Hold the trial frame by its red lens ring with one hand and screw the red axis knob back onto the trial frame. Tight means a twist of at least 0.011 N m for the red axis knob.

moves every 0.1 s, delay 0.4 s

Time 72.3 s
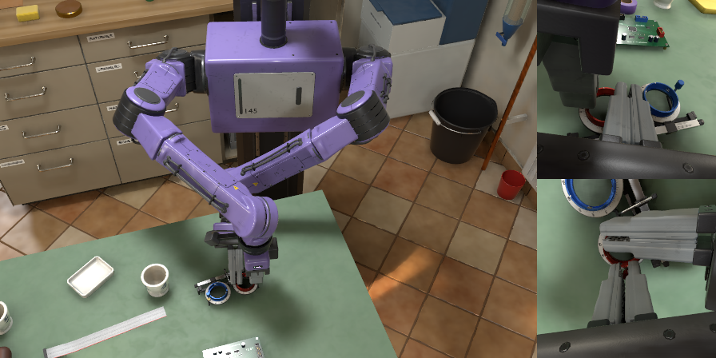C549 R495775415500600500487500599007e434703471 L485774411506541409400500493003e552708474

R500500500500423501500
R500500500500423501500
R500500500500422501500
R500500500500422501500
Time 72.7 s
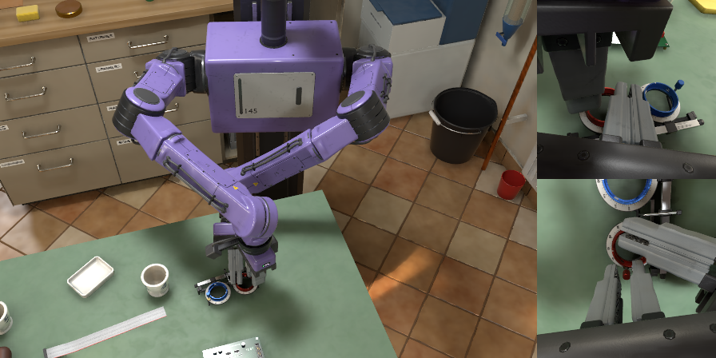C549 R495775415501600500444501583015e434704471 L485774411506541409400500493003e552708474

R501501500500422501500
R501501500501422501500
R500501500501422501500
R500500500501422500500
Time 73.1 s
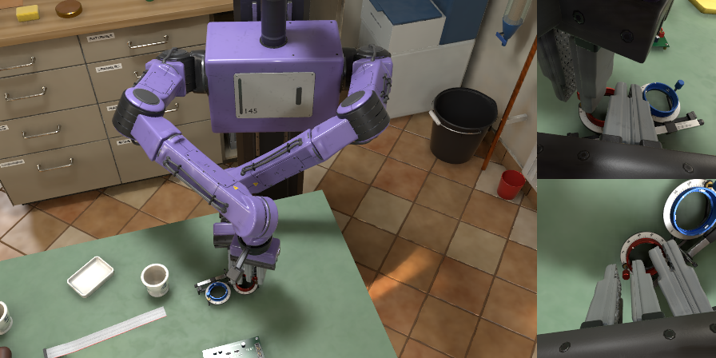C549 R495775415500600500401500515015e434704471 L485774411506541409400500493003e552708474

R500500500500422500500
R500500500500422500500
R500500500500422501500
R500500500500422501500
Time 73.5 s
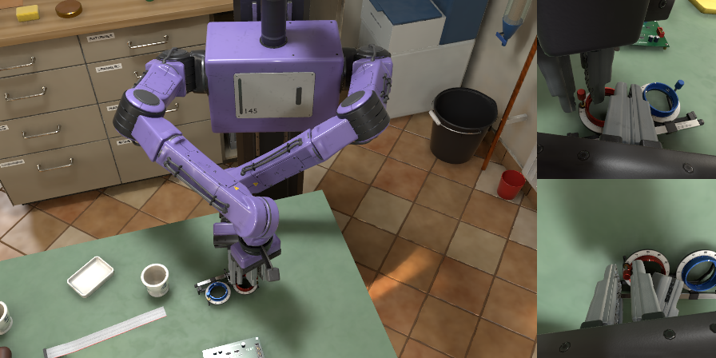C549 R495775415500600500423500436015e434704470 L485774411506541409400500493003e552708474

R500500500501422501500
R500500500501423501500
R500500500501423501500
R500500500500426501500
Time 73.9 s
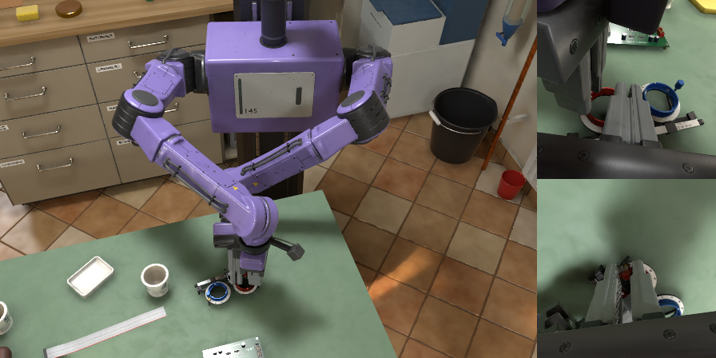C549 R495775415500600499496499400015e434705470 L485774411506541409400500493003e552708474

R500500500500445500500
R500500500500468500500
hold
hold
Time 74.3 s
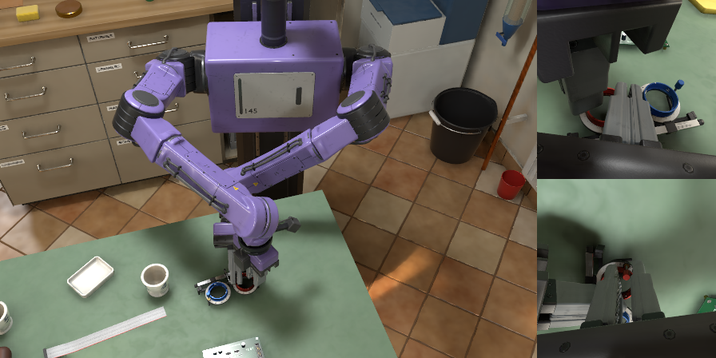C549 R495775415500600500571500430015e434705470 L485774411506541409400500493003e552708474

hold
hold
R500500500500523500485
R500500500500546500500
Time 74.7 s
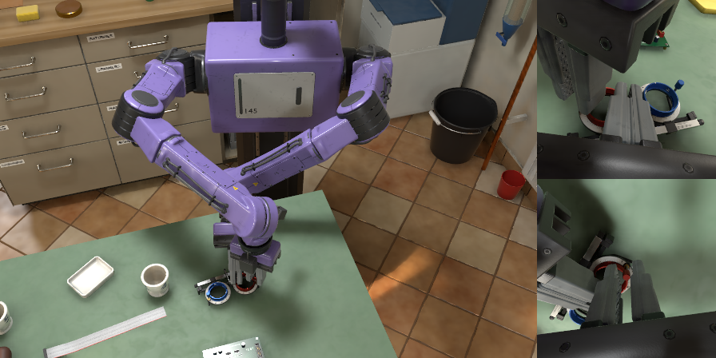C549 R495775415501600500592499461015e433705470 L485774411506541409400500493003e552708474

R500500500500566499500
R500500500500574499500e501497501
R500500500500577499500
R500500500500578500500
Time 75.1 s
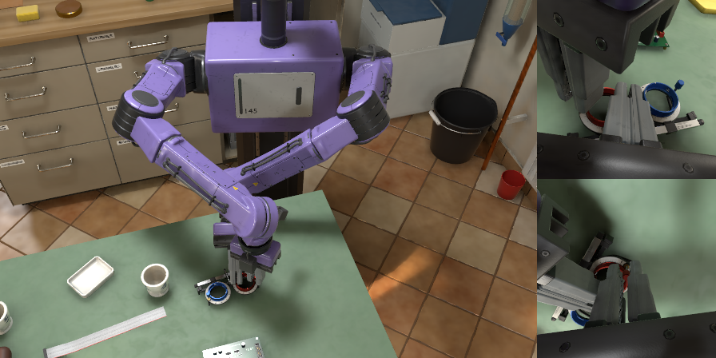C549 R495775415500600500588499453007e434705470 L485774411506541409400500493003e552708474

R500500500499578500500
R500500500499578500500
R500500500499578499500
R500500500499578499500
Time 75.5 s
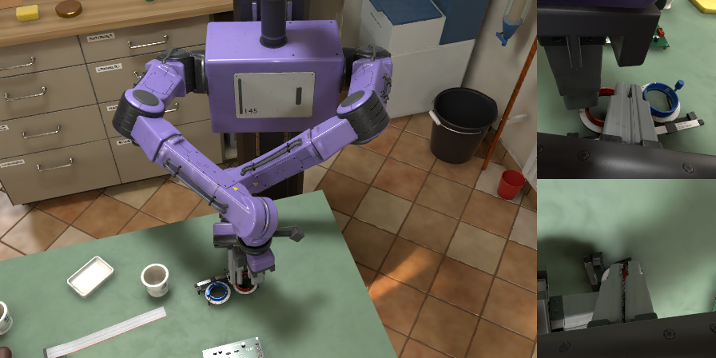C549 R495775415501600500530500404007e434705470 L485774411506541409400500493003e552708474

R500500500500578499500
R500500500500578499500
R500500500500578499500
R500500500500578500500
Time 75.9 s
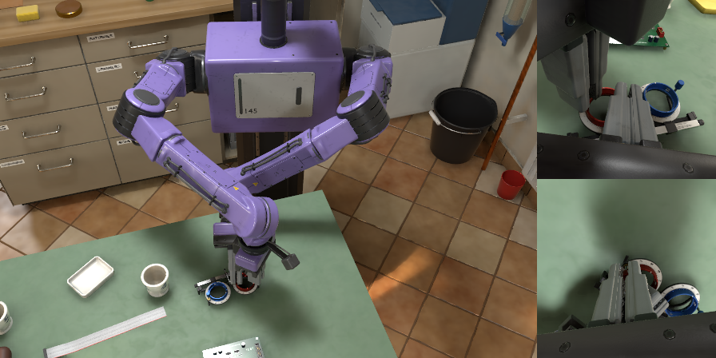C549 R495775415500600500449500414007e434704470 L485774411506540409400500493003e552708474

R500500500500578500500
R500500500500578500500
R500500500499578500500
R500500500499578500500e501497501
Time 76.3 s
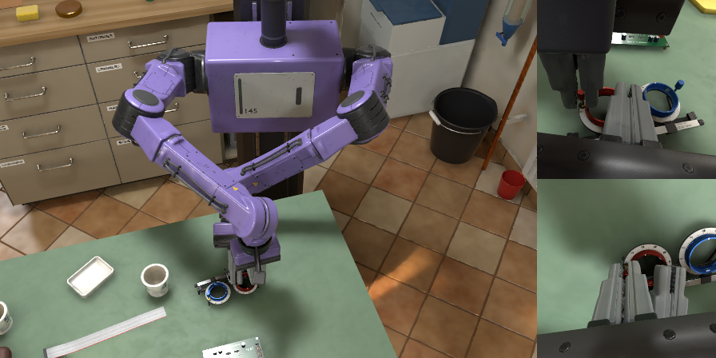C549 R495775415501600500402501481007e434704470 L485774411506541409400500493003e552708474

R500500500499577499500
R500500500500574499500
R500500500500554499500
R500500500500532500500
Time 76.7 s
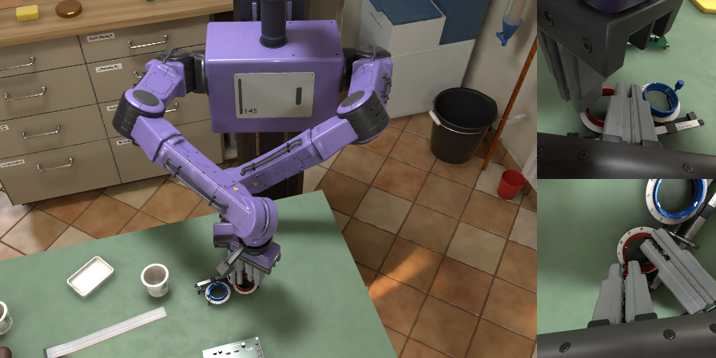C549 R495775415500600500420500560007e434705470 L485774411506541409400500493003e552708474

R500500500500513500500
hold
hold
hold
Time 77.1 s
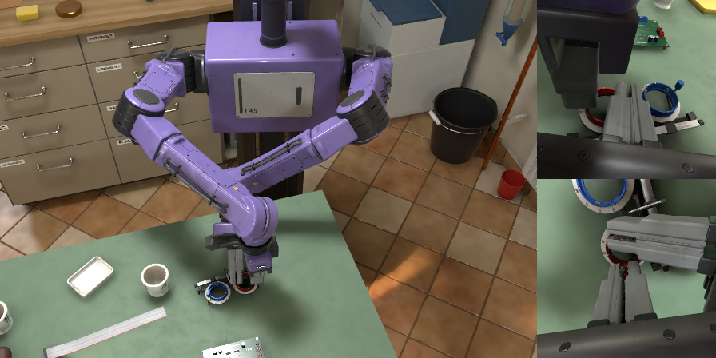C549 R495775415501600500475501597007e434704471 L485774411506541409400500493003e552708474

R500500500500477500510
R500500500500454500508
R500500500500433501500
R500500501500425501500
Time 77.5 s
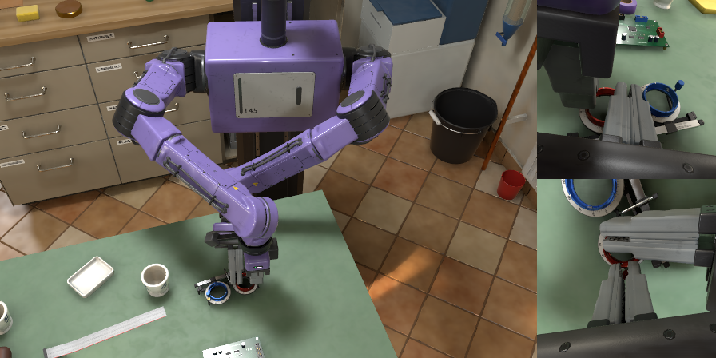C549 R495775415500600500487500599007e434704471 L485774411506541409400500493003e552708474

R500500501500423501500
R500500500500423501500
R500500500500422501500
R500500500501422501500
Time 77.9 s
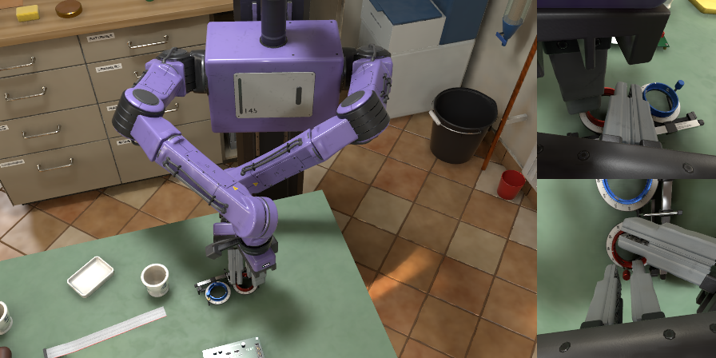C549 R495775415501600500444501583015e434704470 L485774411506541409400500493003e552708474

R500500500501422501500
R500500500501422501500
R500500500500422500500
R500500500500422500500
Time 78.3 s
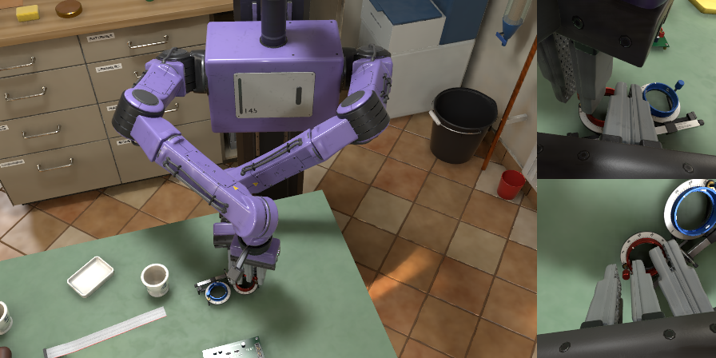C549 R495775415500600499401500514015e434704470 L485774411506541409400500493003e552708474

R500500500500422500500
R500500500500422501500
R500499500500423501500
R500499500500423501500
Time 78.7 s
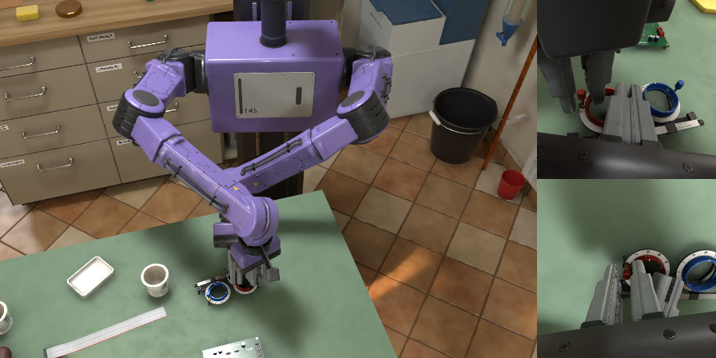C549 R495775415500600500417500444015e434705470 L485774411506541409400500493003e552708474

R500499500501423501500
R500500500501422501500
R500500500501422501500
R500500500500426500500
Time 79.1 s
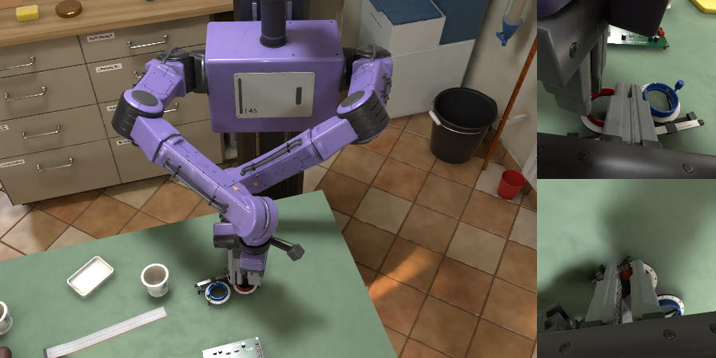C549 R495775415500600499496499400015e433705470 L485774411506541409400500493003e552708474

R500500500500445500500
R500500500500468500500
hold
hold
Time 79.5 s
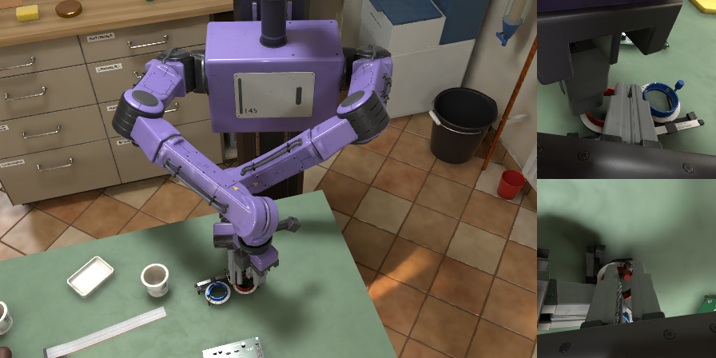C549 R495775415500600500563500423015e434705470 L485774411506541409400500493003e552708474

hold
hold
R500500500500523500485
R500500499500546500500
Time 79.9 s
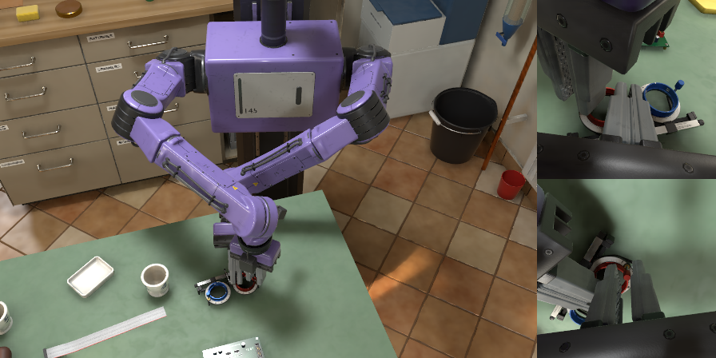C549 R495775415501600500592499461015e433705470 L485774411506541409400500493003e552708474

R500500499500567499500e502497501
R500500499500575499500
R500500499499577499500
R500500500499578500500
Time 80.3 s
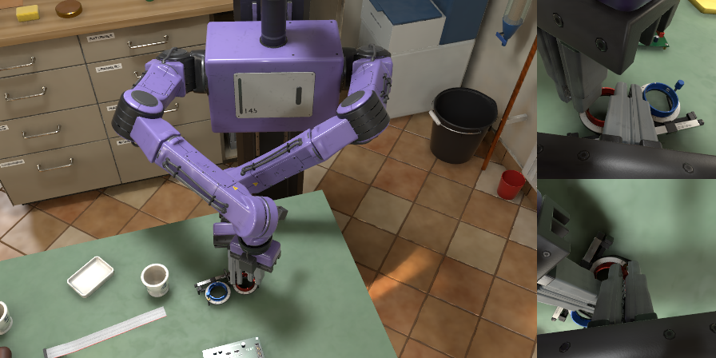C549 R495775415501600500588499453007e433705470 L485774411506541409400499494003e552708474

R500500500499578500500
R500500500500574500500
R500500500500554499500
R500500500500532499500
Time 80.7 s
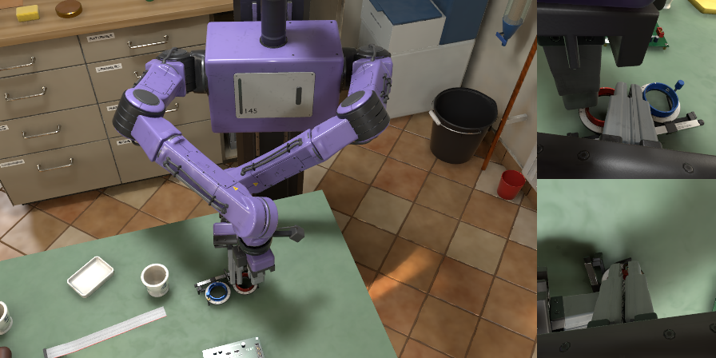C549 R495775415501600500539500408007e434704470 L485774411506541409400499494003e552708474

hold
R500500500500504500500
hold
hold
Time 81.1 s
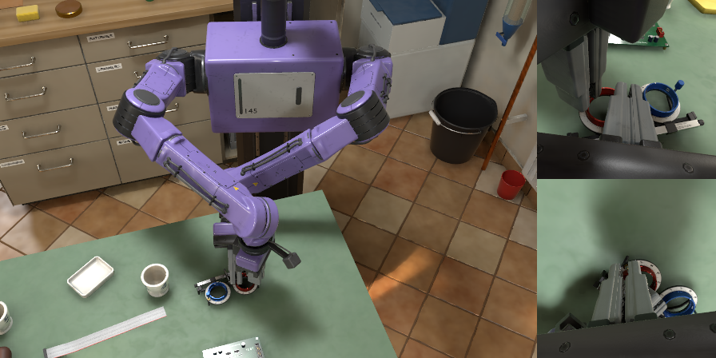C549 R495775415500600500462500407007e434704470 L485774411506541409400499493003e552708474

R500500500500477500510
R500500500500453501508
R500500500500433501500
R500500500500425501500
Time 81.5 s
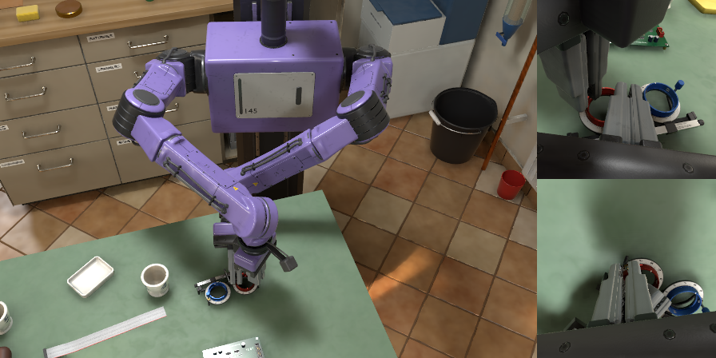C549 R495775415501600500452500412007e434704470 L485774411506541409400499493003e552708474

R500500500500423501500
R500500500500423501500
R500499500501422501500
R500499500501426501500
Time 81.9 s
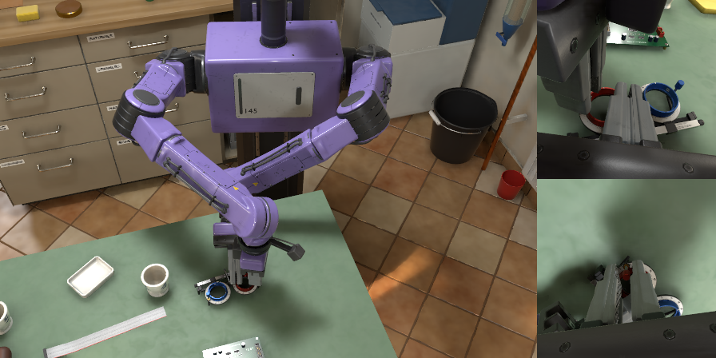C549 R495775415500600500496500400015e434704470 L485774411506541409400499493003e552708474

R500500500501445500500
R500500500500468500500
hold
hold
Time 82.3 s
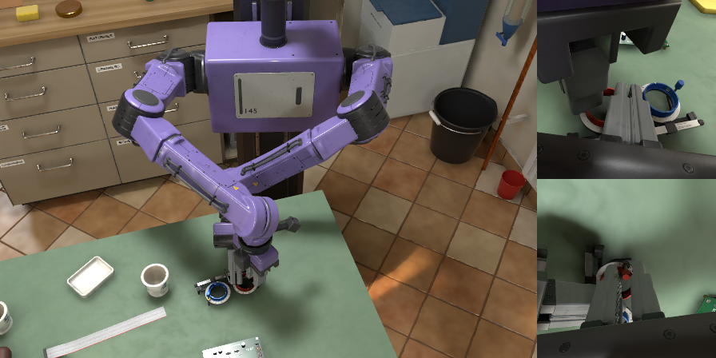C549 R495775415500600499571499430015e434705470 L485774411506541409400499493003e552708474

hold
hold
R500500501500522500485
R500500501500545500500
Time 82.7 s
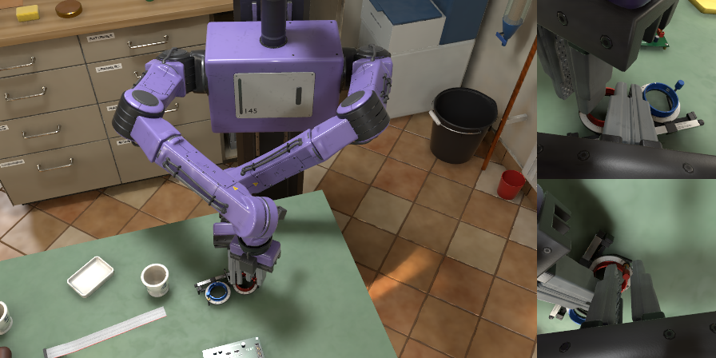C549 R495775415501600500592499461015e434705470 L485774411506541409400499493003e552708474

R500500501500564499500
R500500500500571499500
R500500500500573499500
R499500501500574499500
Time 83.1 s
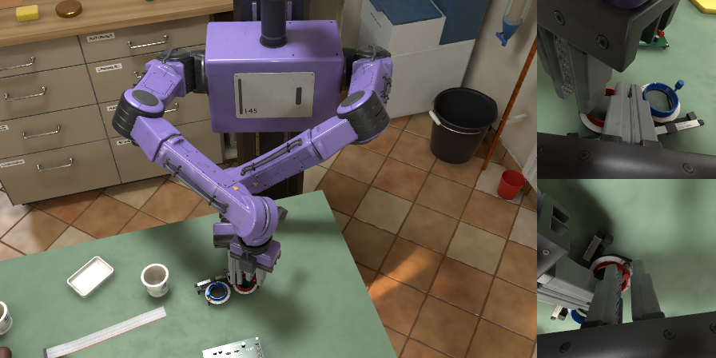C549 R495775415501600499591499459015e434705470 L485774411506541409400499493003e552708474

R500500501500574499500e501497501
R500500501500574499500
R500500501500574500500
R500500501500574500500
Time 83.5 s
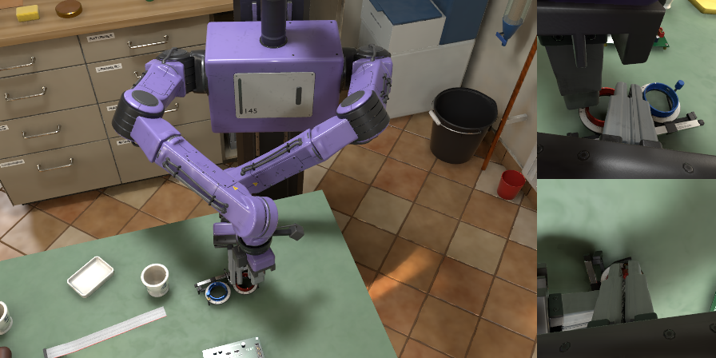C549 R495775415501600500533500406007e434705470 L485774411506541409400500493003e552708474

R500500501500575500500
R500500501500575499500
R500500501500575499500
R500500501500574499500
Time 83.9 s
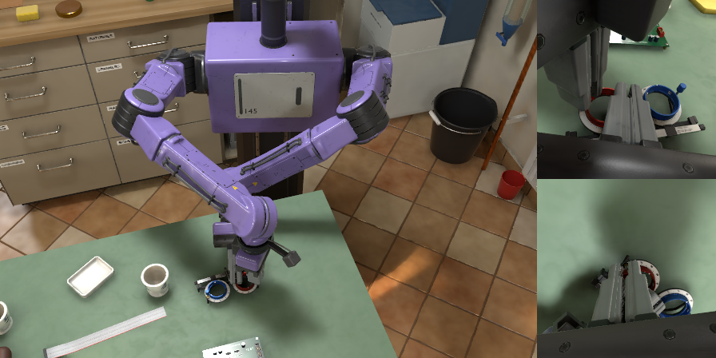C549 R495775415501600500456500410007e434704471 L485774411506541409400499493003e552708474

R500500502500574500500
R501500502501570500500
R501500502501552500500
R501500502501531500500
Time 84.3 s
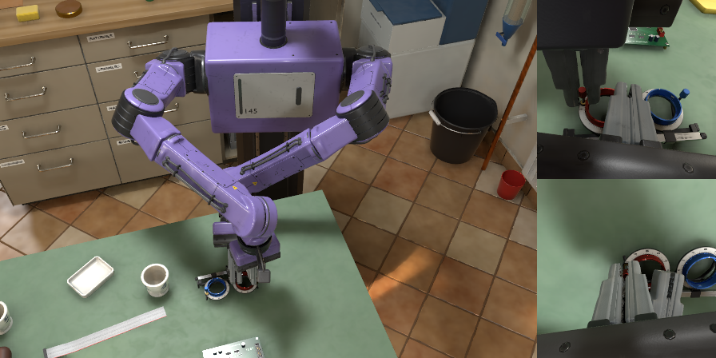C549 R495775415501600499405501469007e434704471 L485774411506541409400499493003e552708474

hold
hold
hold
hold
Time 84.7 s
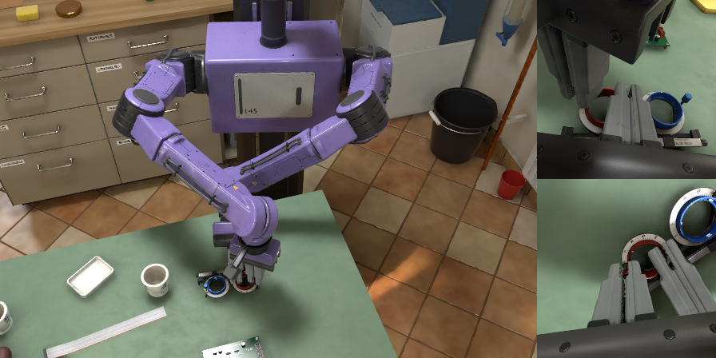C549 R495775415500600499407501537007e434704471 L485774411507541409400499493003e552708474

R500500500500500500500 L500500500500500500500
hold
hold
hold
L500500500500500500500
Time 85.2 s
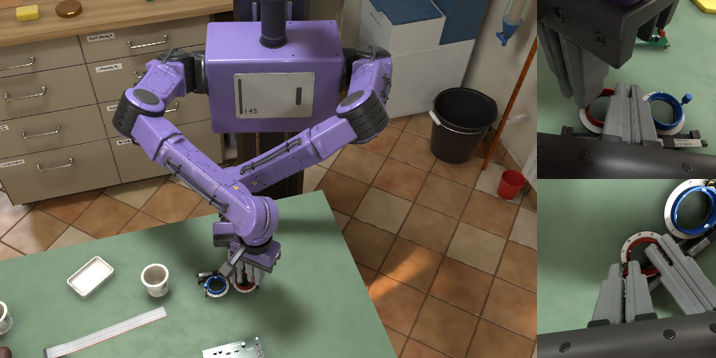C549 R495775415500600499410501544007e434704471 L485774411507541409400499492003e552708474

hold
hold
hold
R500500500500500500510 L500500500500500500510
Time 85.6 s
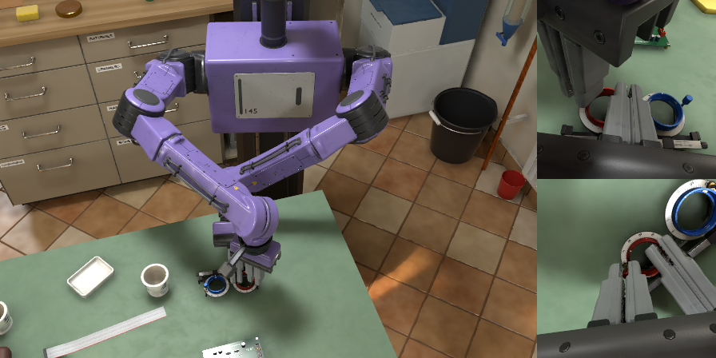C549 R495775415500600499410501544007e434704471 L485774412507541409400499492003e551708474

R500500500500500500509 L500500500500500500507
hold
R500496501 L500497499500501500500
R500491502 L500492498500502500500
R501482501500499497500 L500485501
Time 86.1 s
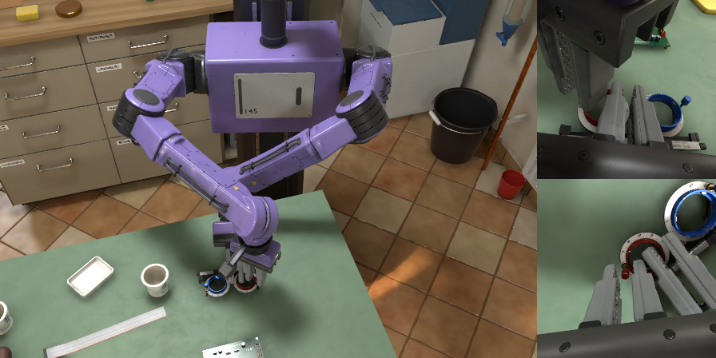C549 R495775415500600499410501544017e434704471 L485774412507541409400499492013e551708474

R502475499500499493500 L501479508
R502466493499499488500 L501475520
R502460487499500484500 L502474534
R502456479498500481500 L502477544
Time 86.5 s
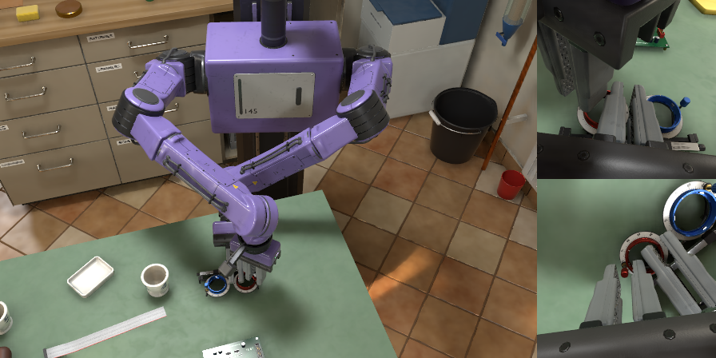C549 R495773415500600499410501544016e434704471 L485773411506541409400499493010e552708474

R501455473498500480500 L503480551
R501461472498500482500 L503485548
R501469474498500485500 L503490540
R501480482498500489500 L502494527
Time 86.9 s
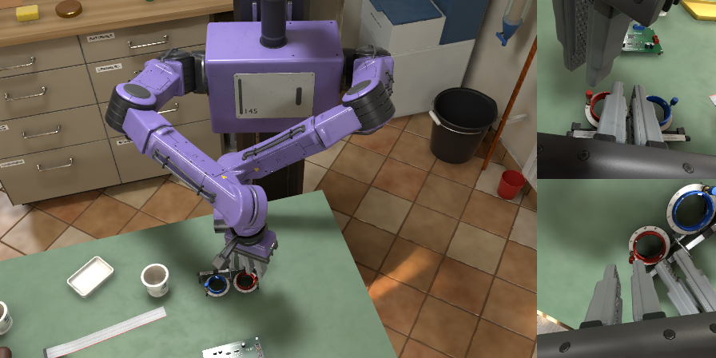C549 R496763413512599498411512543016e430702472 L485766418505541409400499494010e554702476

R500489489 L502497515
L501499507
hold
hold
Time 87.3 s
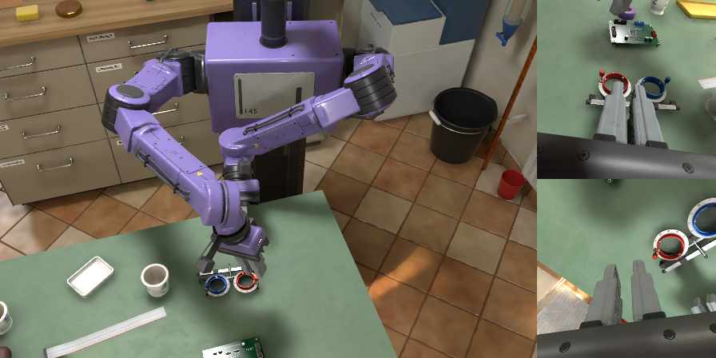C549 R496751404531595496415529543016e427703472 L486761432505541409400499494010e555695480

hold
hold
hold
hold
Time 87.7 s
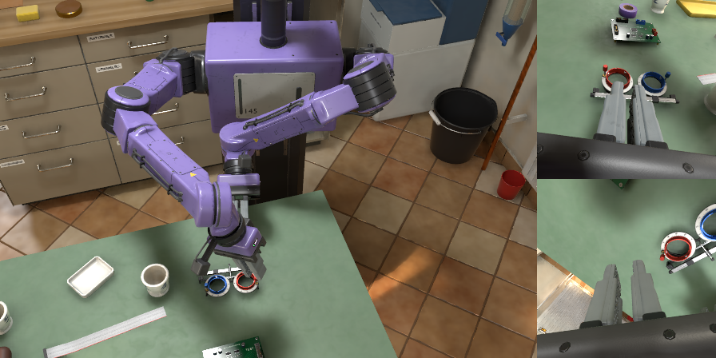C549 R496749403535594495416533542016e427704472 L487761434506541409400499494010e554693481

hold
hold
hold
hold
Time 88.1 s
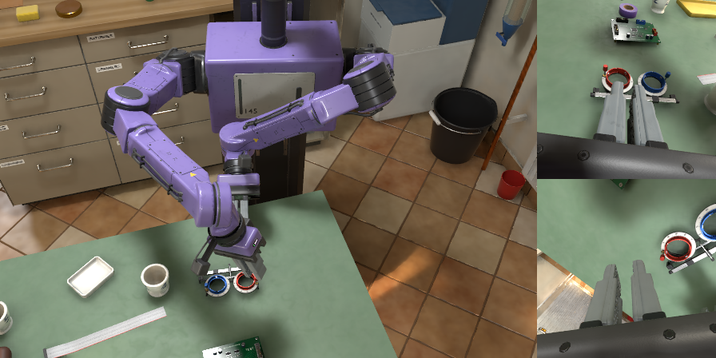C549 R496749403535594495416533542016e427704472 L487761434506541409400499494010e554693481

hold
hold
hold
hold
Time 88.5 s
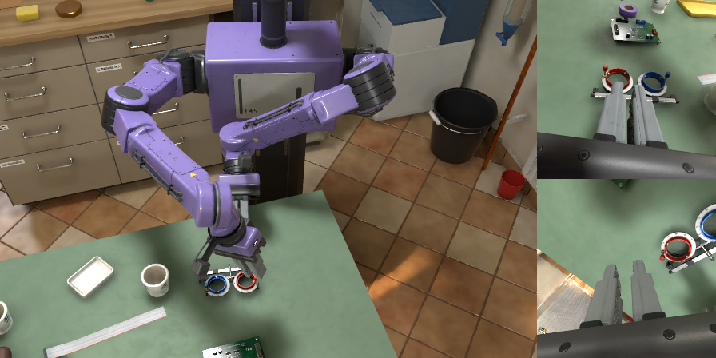C549 R496749403535594495416533543016e427704472 L487761434506541409400499494010e554693481

done
